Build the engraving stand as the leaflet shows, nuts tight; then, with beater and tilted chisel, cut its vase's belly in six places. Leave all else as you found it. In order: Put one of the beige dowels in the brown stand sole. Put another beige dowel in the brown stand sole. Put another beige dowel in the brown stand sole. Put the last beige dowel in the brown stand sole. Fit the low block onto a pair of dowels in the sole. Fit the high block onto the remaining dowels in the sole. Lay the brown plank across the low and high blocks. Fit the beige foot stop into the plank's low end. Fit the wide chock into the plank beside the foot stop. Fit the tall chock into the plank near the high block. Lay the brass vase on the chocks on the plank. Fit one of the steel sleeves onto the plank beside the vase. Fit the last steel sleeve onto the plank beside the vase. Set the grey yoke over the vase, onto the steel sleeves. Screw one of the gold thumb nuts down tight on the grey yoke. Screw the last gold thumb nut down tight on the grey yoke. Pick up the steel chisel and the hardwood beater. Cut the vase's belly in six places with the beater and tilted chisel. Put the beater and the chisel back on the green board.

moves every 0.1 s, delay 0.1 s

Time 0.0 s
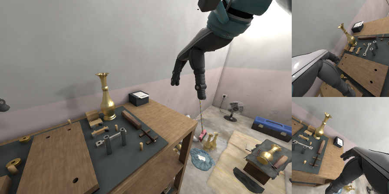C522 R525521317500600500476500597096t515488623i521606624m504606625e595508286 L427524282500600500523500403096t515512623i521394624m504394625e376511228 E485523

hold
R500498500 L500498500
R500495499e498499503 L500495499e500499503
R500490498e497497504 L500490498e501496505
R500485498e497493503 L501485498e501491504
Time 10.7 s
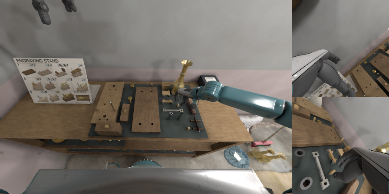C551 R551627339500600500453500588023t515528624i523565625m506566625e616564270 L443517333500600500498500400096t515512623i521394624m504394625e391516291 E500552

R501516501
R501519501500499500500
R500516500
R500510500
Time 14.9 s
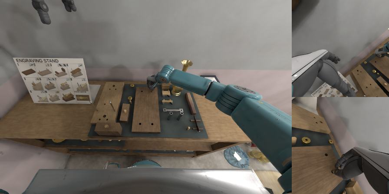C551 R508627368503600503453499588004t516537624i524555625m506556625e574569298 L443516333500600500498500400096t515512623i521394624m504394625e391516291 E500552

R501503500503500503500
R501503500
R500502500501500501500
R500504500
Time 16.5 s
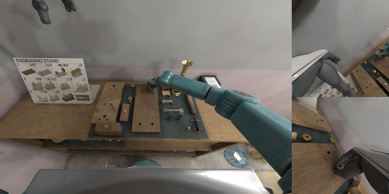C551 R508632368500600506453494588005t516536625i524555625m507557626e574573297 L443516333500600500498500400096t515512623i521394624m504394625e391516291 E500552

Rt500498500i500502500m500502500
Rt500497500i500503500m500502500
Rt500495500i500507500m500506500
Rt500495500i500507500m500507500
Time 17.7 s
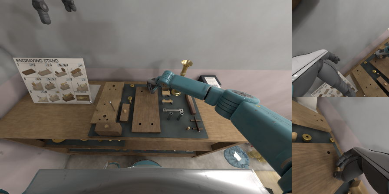C551 R508632368500600506453494588020t515529625i524564625m507565626e574573297 L443516333500600500498500400096t515512623i521394624m504394625e391516291 E500552

R500480507499503500500e499487506
R502477522498508500500
R503480536497513500500
R502488542497515500500
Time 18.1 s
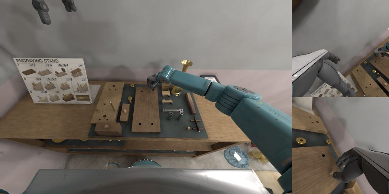C551 R509625375500600504460497592023t515528625i524565625m507566626e568567301 L443517333500600500498500400096t515512623i521394624m504394625e390516291 E500552

R502497540497514500500
R502507527498510500500
R501514512500505500500
R501512504
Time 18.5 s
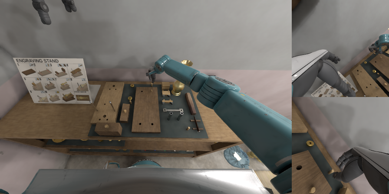C551 R510625388500600499476501597023t515527625i524565625m507566626e552564303 L443517333500600500498500400096t515512623i521394624m504394625e391516291 E500552

hold
hold
hold
hold
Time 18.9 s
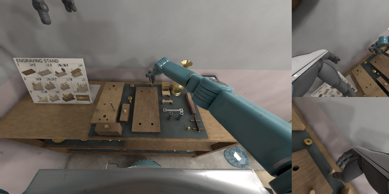C551 R510627389500600500477500597023t515527625i524565625m507566626e551565303 L443517333500600500498500400096t515512623i521394624m504394625e391516291 E500552

R500509500
R499517501
R498520501
R499517501500501499500
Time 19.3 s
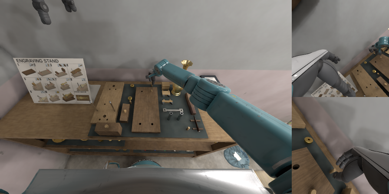C551 R510632389500600500477500597023t515527625i524565625m507566626e545566302 L443517333500600500498500400096t515512623i521394624m504394625e391516291 E500552

R500510501
hold
R500500500500500500500
R500500500
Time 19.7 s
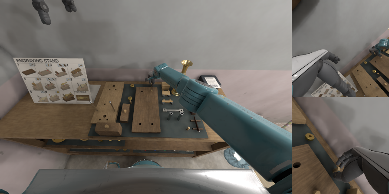C551 R510635389500600500478500598023t515527625i524565625m507566626e539565301 L443517333500600500498500400096t515512623i521394624m504394625e391516291 E500552

hold
hold
Rt500504500i500497500m500496500
Rt500507500i500495500m500494500
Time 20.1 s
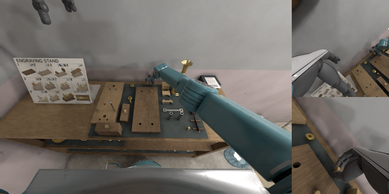C551 R510635389500600500478500597022t515528625i524565625m507565626e539565301 L443517333500600500498500400096t515512623i521394624m504394625e391516291 E500552

Ri500495500m500494500
Rt500506500i499494500m500494500
Rt500506500i499494500m500494500
Rt500505500i500494500m500494500
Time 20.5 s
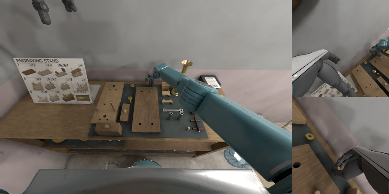C551 R510635389500600500478500597007t515536625i524558626m507557626e539565301 L443517333500600500498500400096t515512623i521394624m504394625e391516291 E500552

Rt500501500i500498500m500494500
Rt501505498i500498499m500498498
Rt501509496i499497498m499498497
Rt500507498i499498499m500500499
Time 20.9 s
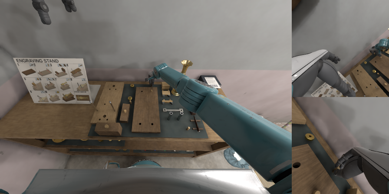C551 R510635389500600500478500597004t515537625i524557626m507555625e539565301 L443517333500600500498500400096t515512623i521394624m504394625e391516291 E500552

Ri499497499m500499500
Rt500504499i499496499m500499500
hold
hold
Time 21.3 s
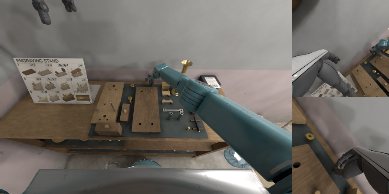C551 R510635389500600500478500597004t515538624i524557626m506555625e539565301 L443517333500600500498500400096t515512623i521394624m504394625e391516291 E500552

R498491500
R496482497e537499507
R490480487501500501500t501505498e545498508
R482483476501500502500t501507498i499495498m500498499
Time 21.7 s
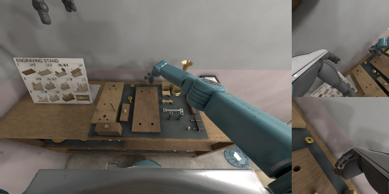C551 R509630388501600500478500597004t515537624i524557626m506555625e546565302 L443517333500600500498500400096t515512623i521394624m504394625e391516291 E500552

R474484470502500503500
R470488467502501503500
R470493467502501503500
R475497472502500502500
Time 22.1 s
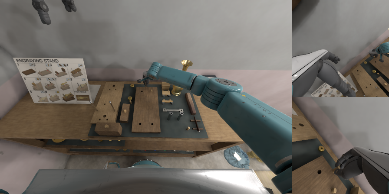C551 R498625376497600504479496598003t515538624i524557625m506555625e559565303 L443517333500600500498500400096t515512623i521394624m504394625e391516291 E500552

R484505482
R492511491500500501500
R496509497
hold
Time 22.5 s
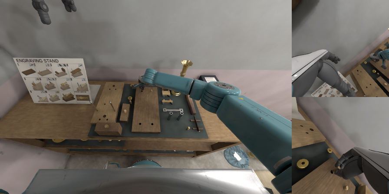C551 R491627369495600506479494598003t515538624i524557625m506555625e559568301 L443517333500600500498500400096t515512623i521394624m504394625e391516291 E500552

hold
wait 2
R501501500500500499500
R501502500500500498500
R500502500
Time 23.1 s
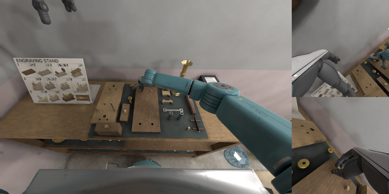C551 R491628369496600505479494598003t515538624i524557625m506555625e558569301 L443517333500600500498500400096t515512623i521394624m504394625e391516291 E500552

R500502500
R500503500
R500505500
R500507500
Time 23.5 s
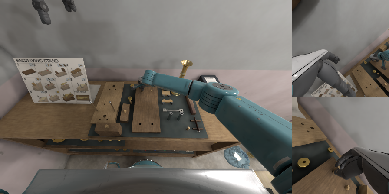C551 R491629369497600505479494598003t515538624i524557625m506555625e558569301 L443517333500600500498500400096t515512623i521394624m504394625e391516291 E500552

R500508500t502506498i498494498
R500508500
R500507500e498500500
hold
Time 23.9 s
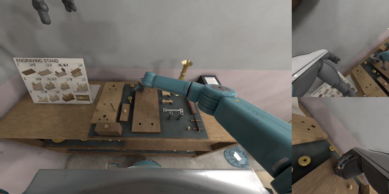C551 R491632369497600505479494598003t515538624i524557625m506555625e557570301 L443517333500600500498500400096t515512623i521394624m504394625e391516291 E500552

R500501500
hold
hold
Rt501503499i500497499m500499500
Rt500499500i500499500m500499500
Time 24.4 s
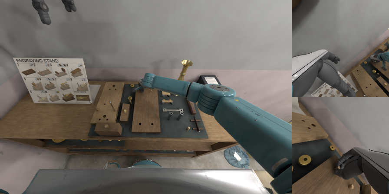C551 R491633369497600505479494598003t515537624i524557626m506554625e557570301 L443517333500600500498500400096t515512623i521394624m504394625e391516291 E500552

Ri500501500m500501500
Rt500499500i499502500m500502500
Rt500498500i499503500m500503500
Rt500497500i500503500m500504500
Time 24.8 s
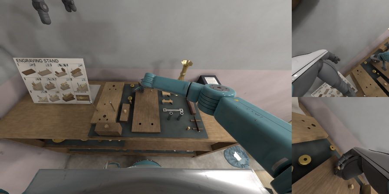C551 R491633369497600505479494598007t515536624i524559626m506556625e557570301 L443517333500600500498500400096t515512623i521394624m504394625e391516291 E500552

Rt500493500i500506500m500508500
Ri500504500
Rt500495500
Rt500497500
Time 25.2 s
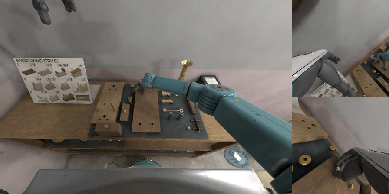C551 R491633369497600505479494598019t515530624i523564626m506563625e557570301 L443517333500600500498500400096t515512623i521394624m504394625e391516291 E500552

Rt500498500
hold
hold
R501490498500499500500t500497500i500502499m500502500
R504480495500497500500
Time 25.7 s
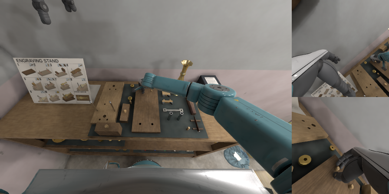C551 R492631369497600505478494597022t515527624i523564626m506565625e558569301 L443517333500600500498500400096t515512623i521394624m504394625e391516291 E500552

R513472488500493499500t501500500i500501500
R522471479500488499500t500501500
R529473471499484499500t500502500
R533478466499481499500e556483491
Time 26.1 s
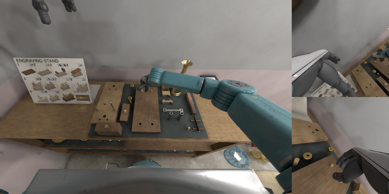C551 R498621362497600506466494594024t515527624i523566625m506566625e569566301 L443517333500600500498500400096t515512623i521394624m504394625e391516291 E500552

R536483464499480499500e555482486
R537488463498479499500e553484481
R537492463498479499500e549484478
R538497462498478499500
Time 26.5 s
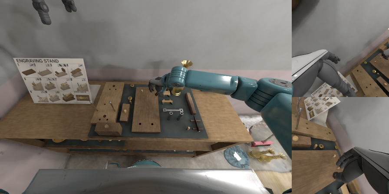C551 R514614345497600504437495578023t515528624i523566625m506566625e596558292 L443517333500600500498500400096t515512623i521394624m504394625e391516291 E500552

R538499462499478499500
R538500461499478499500
R538501461498478499500
R538502462498478499500
